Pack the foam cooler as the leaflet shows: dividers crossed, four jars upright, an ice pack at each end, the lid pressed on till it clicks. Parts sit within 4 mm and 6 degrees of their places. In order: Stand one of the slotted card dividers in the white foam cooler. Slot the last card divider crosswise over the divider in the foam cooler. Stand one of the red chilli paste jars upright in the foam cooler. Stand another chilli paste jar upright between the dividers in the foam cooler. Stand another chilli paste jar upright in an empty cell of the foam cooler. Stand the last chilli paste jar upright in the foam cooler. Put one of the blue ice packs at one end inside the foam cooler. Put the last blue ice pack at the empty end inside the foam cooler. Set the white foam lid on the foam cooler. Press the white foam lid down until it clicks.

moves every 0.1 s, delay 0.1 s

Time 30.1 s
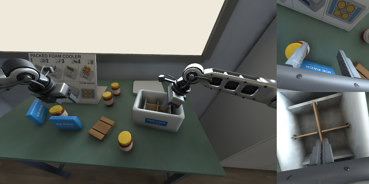C540 R531597329467594507521500598002e608544282 L414589331498594534600500506068e374540254

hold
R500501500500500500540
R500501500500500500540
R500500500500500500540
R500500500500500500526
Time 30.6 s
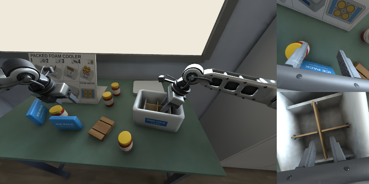C540 R531597328467594507521500598042e608544282 L414589331498594534600500506068e374540254

hold
hold
R500497500 L499498500500499500500
R500486500 L494488497500497500500
R500472500 L486479494500495500500
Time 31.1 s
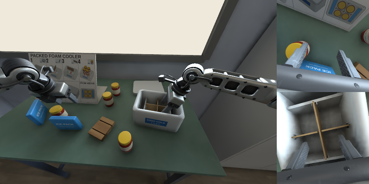C540 R531596328467594507521500598068e608544282 L414588331497594534600500507068e374540254

R505461500e503480499 L472486488500492500500
R513459500 L463499484500491500500
R529471499 L472512488500493500500
R544487499 L487519494500495500500
R550498499 L496513498
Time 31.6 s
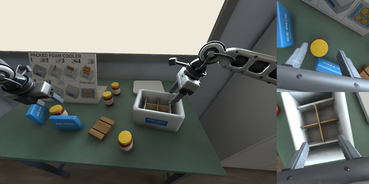C540 R541578328467594508521500598068e612536279 L400586325493594533598500520068e372536243

R548502499 L499504500500499500500
R539503499 L500501500
R527503500
R514502500
hold
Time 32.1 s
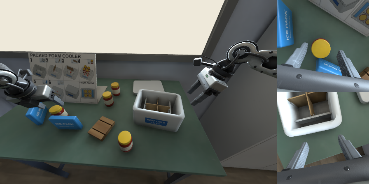C540 R562579328466594507521500598068e621537266 L400588325493594533598500522068e372536242

hold
hold
L499507500
L497514499
L497516499
L499514499
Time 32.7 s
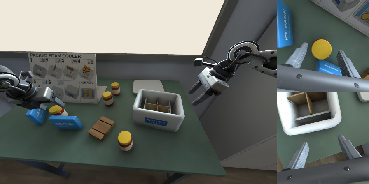C540 R562579328467594507521500598068e621537265 L399591324493594533598500522068e372536241

L500508500
L500502500
hold
hold
L500500500500500500460
L500500500500500500460
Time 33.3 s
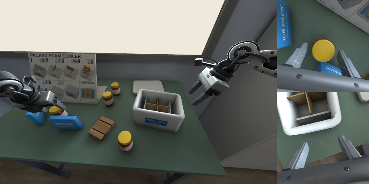C540 R562579328467594507521500598068e621537265 L399595324493594533598500522068e372536241

L500500500500500500460
L500500500500500500490
L502493500500501500490
L504480501500501500490
L514469504500502500500
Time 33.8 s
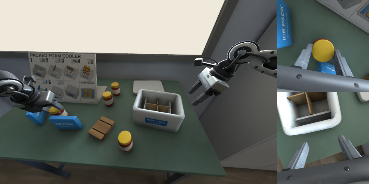C540 R562579328467594507521500598068e621537265 L399594324493594533598500521047e372536241

L529465506500504500500
L539466507500504500500e504504530
L545471507500504500500e506503536
L548475507500505500500e510502541
L550478506500505500500e514501544
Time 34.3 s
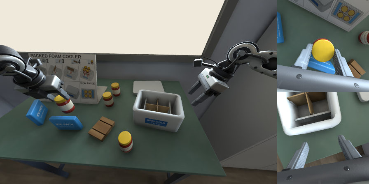C540 R562580328467594507521500598068e621538265 L415578327495594533599500515047e374538254

R500500500 L551481505500505500500e518500545
L552482504500505500500e521498545
L552484503500505500500
L552486501500505499500
L553487500500505499500
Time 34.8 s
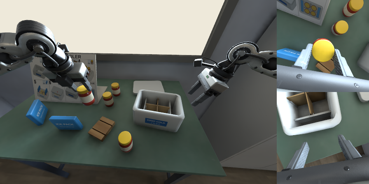C540 R562579328467594507521500598068e621538265 L444567330497594533600501506047e385537279

L554488500501504500500e538490538
L554490499501504500500e538482532
L554491498500505499500e538481527
L554493496500505499500e541477523
L554495496500505500500e542479520
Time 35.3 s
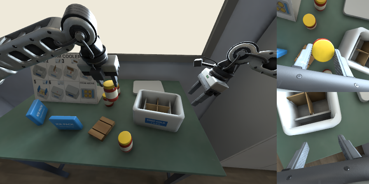C540 R562579328467594507521500598068e621538265 L474561330501594534600500497047e406531298

L554495495500505500500
L554497493500505500500
L553499492501505499500
L553500491501505499500
L553502490500505500500
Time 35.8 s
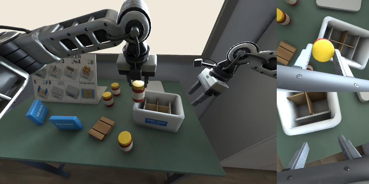C540 R562580328467594507521500598068e621538265 L504560326504594533599500488047e431523308

L552504489500505500500
L544506490500504499500
L532508491500503499500
L519507494
L508503498500501500500
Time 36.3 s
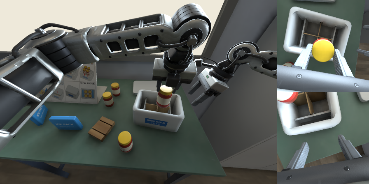C540 R562579328467594507521500598068e621538265 L529563321507594533598500480047e455523309

hold
hold
hold
L500506499
L500513499
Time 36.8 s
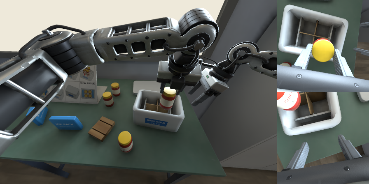C540 R562579328467594507521500598068e621538265 L531564320507594533598500479047e457523308

L500521500
L500528500
L499532500
L500532500
L500532500
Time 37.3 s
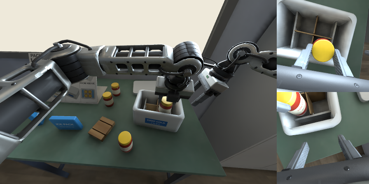C540 R562579328467594507521500598068e621538265 L531578320507594533598500479047e456530310

L500530500
L500523500
L500515499
L500507499
hold
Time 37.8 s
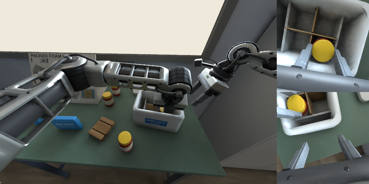C540 R562579328467594507521500598068e621538265 L531591320507594533598500479047e456537310

hold
hold
L500500500500500500510
L500500500500500500507
hold
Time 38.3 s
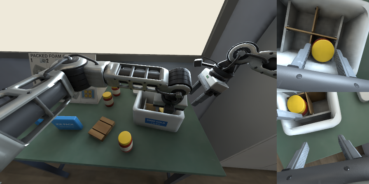C540 R562579328467594507521500598068e621538265 L531591320507594533598500479056e456537310

hold
L500493500
L500481500
L493474506
L480474516500499500500
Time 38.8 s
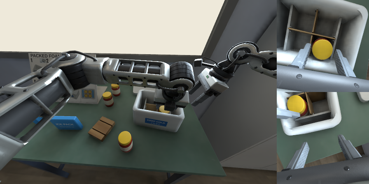C540 R562579328467594507521500598068e621538265 L531586321507594533598500479054e456536310

L469480525
L464489530501499500500
L462496531501498500500
L461498532501498500500
L460499532501498500500
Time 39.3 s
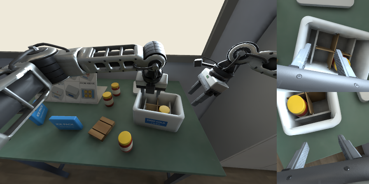C540 R562579328467594507521500598068e621538265 L513578335506594534598500482054e440532310

L461500532
L461502532501499500500
L461503531501498500500
L461503531501498500500
L462503532501498500500
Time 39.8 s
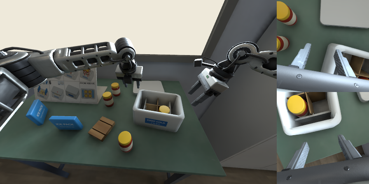C540 R562579328467594507521500598068e621538265 L491579353506593536599500484054e423534307

L461505532501498500500
L461507531
L462509530501499500500
L464511529501498500500
L471514524501498500500e493504497
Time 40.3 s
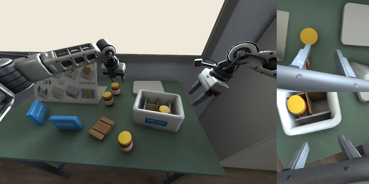C540 R562579328467594507521500598068e621538265 L469583370505593537599500487054e413537303

L481516516
L490513508
L496506503
hold
hold
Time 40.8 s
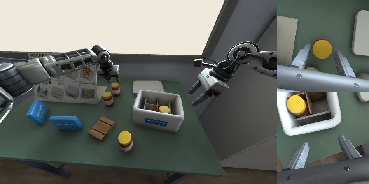C540 R562579328467594507521500598068e621538265 L462589377504593538599500488054e411539302

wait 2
L501508500501500500514
L501515499
L500517499
L500513500
L500508500
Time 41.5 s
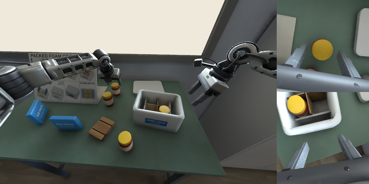C540 R562579328467594507521500598068e621538265 L462594376504592539599500488068e411541302

hold
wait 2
L500500500500500500460
L500500500500500500460
L500500500500500500460
L500500500500500500490
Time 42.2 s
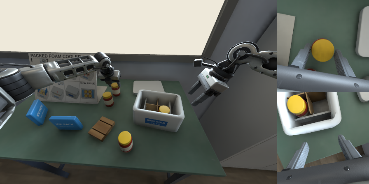C540 R562579328467594507521500598068e621538265 L462596376504592538599500488048e411542302

L500493500500500500490
L501482499500500500490
L506470496
L514462491500501500500
L521460487500502500500
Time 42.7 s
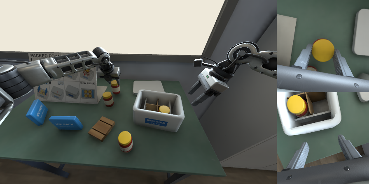C540 R562579328467594507521500598068e621538265 L463589375504592538599500488048e411539302

L527463483
L530467480500501500500
L533470479500502500500
L535475477500502500500
L537478476500502500500
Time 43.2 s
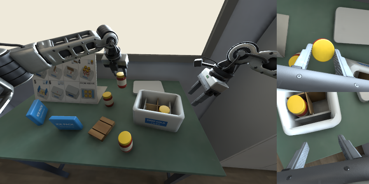C540 R562579328467594507521500598068e621538265 L478569366505592538599500485048e417530304

L538481476e521485505
L539485475500502499500
L539489474
L540493473500502500500
L540498474
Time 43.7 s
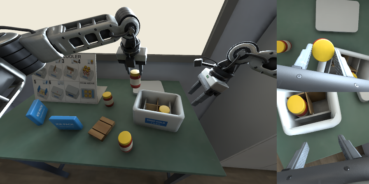C540 R562579328467594507521500598068e621538265 L499560352507592538598500482048e429523307

L539503475500502500500
L533506479
L523509485
L513508491
L505504496500501499500
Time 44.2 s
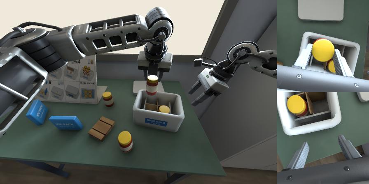C540 R562579328467594507521500598068e621538265 L518562340507592538598500480048e443522309

hold
hold
hold
L500506501499500501500
L500514501498500501500
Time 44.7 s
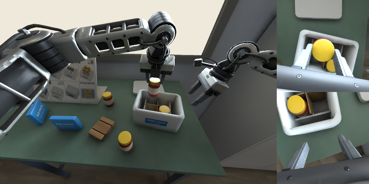C540 R562579328467594507521500598068e621538265 L519563339509592538598500479048e444523309

L500522500
L500527500
L499531500
L499533500
L500533500
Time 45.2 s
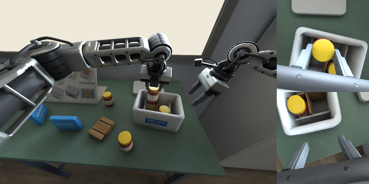C540 R562579328467594507521500598068e621538265 L519576339508593536598500479048e444529310

L500531499
L500524499
L500515500
L500507500
hold
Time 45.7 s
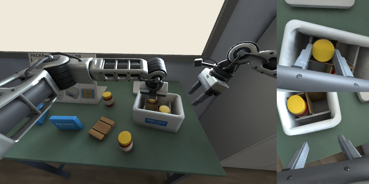C540 R562579328467594507521500598068e621538265 L519591339508593536598500479048e443537310

hold
hold
L500501500499500500510
L500501500499500500507
hold
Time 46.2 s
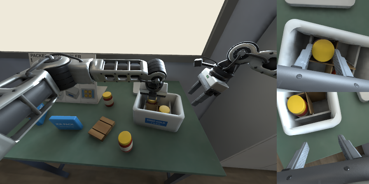C540 R562579328467594507521500598068e621538265 L519591339508593536598500479057e443537311

hold
R495496497500501500500 L500493500
R486491493500503500500 L500480500
R475489488500505500500 L491472502
R465492482500507500500 L477472505500499500500
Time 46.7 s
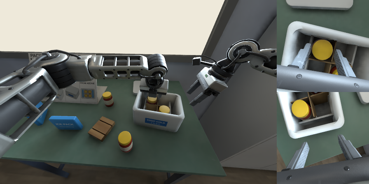C540 R558577326467594508524500597068e621537266 L519586339508593536598500479055e443535310

R458496479500508500500 L464479508500497500500
R456499478500509500500e489492515 L456488509500497500500
R456501478500509500500 L451496509499497500500e457495490
R456502478500508500500 L450499510499497500500e459497488
R456503478499508500500 L451501510500497501500
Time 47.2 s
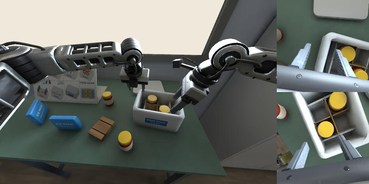C540 R534576314469594514539499592068e616533273 L496578344506593536599500484055e425531307

R457505478499509500500 L451504510500497501500
R457505478500509500500 L451505510500498500500
R457506478500509500500 L451507509500498500500
R457507479500509501500 L453510509499497500500
R458509479500509501500 L455514510499497500500
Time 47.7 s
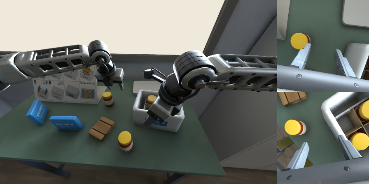C540 R510579302472594518554499584068e600530288 L469581349504593536599500489055e404533298

R459512479499509500500 L463516508500497500500
R460515479499508500500 L477518504
R468516483500507500500 L489514502500499501500
R480517490500506500500
R490513495
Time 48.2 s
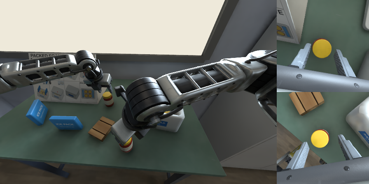C540 R490586291476594522566499575068e574531300 L455589352503594535600500492055e395538290

R497506498500501501500
L500500500
hold
L500500500
R500504500
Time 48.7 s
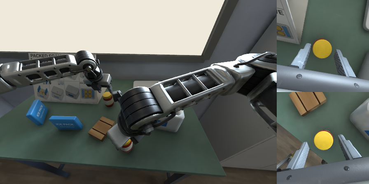C540 R488589290475594522567500574068e570533301 L455589352502593535600500492055e395538290

R500511500
R500515501
R500515501
R500511500
hold
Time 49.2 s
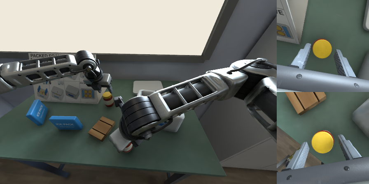C540 R488595290475594522567500574068e570536301 L455589352502593535600500492055e395538290

R500501500
hold
hold
R500500500500500500460
R500500500500500500460
R500500500500500500460
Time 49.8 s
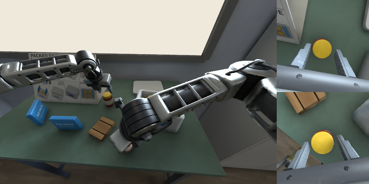C540 R488596290475594522567500574049e570537301 L455589352502593535600500492055e395538290

R500500500500500500490
R501493500500502500490
R502481500500504500490
R506469503500507500500
R514461506500513500500
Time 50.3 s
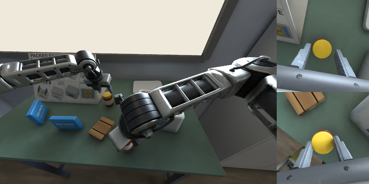C540 R489590290476594523570500571047e570535301 L455589352502593535600500492055e395538290

R522458509500516500500
R526459512500517500500e522474491
R529462515500518500500e524475488
R532465518500518500500
R533469522500517500500
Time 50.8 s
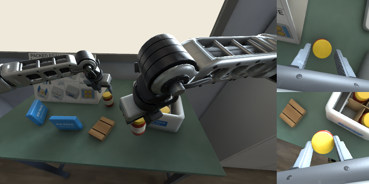C540 R503568297485594529589500546047e580522297 L455589352502594535600500492055e395538290

R534472526501517500500
R534477529501517499500
R533483533500518499500
R532490537500518500500
R531497539500517500500
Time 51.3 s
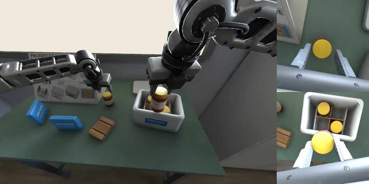C540 R521556313496595532599500513047e593517289 L455589352503593535600500492055e395538290

R527505540500517500500
R523512540501517500500
R517516534501515500500
R510516524501511500500
R504512513501506500500
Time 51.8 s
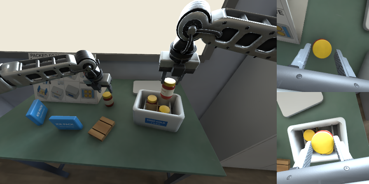C540 R534561334506595532598500483047e597521288 L455589352502593535600500492055e395538290

R501505505
hold
R499499499500500499500
hold
hold
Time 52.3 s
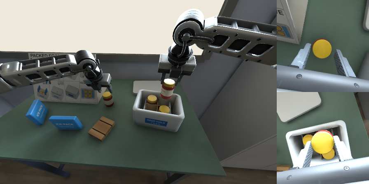C540 R535563336507594533598500479047e596523289 L455589352502593535600500492055e395538290

hold
R500506500500500501500 L500508500500500500514e500499500
R500513500 L500515500
R501522501 L500516500
R500528500 L500514500
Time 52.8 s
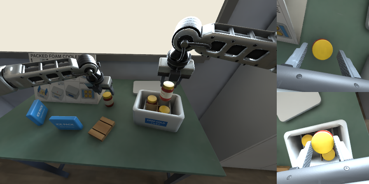C540 R535568336507594533598500479047e597524289 L455593352502594535600500492069e395538290

R500531500 L499509500
R500532500
R500533500e500511501
R500531499e499510501
R499523499e500512501
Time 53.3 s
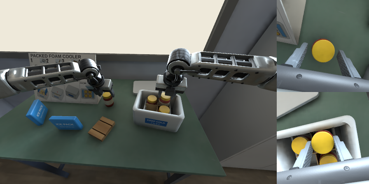C540 R535586336507594532598500479047e598532290 L455596352502594535600500492069e395540290

R500515500e499509501
R500507500
hold
hold
R500501500500500500510 L501499500500500500460
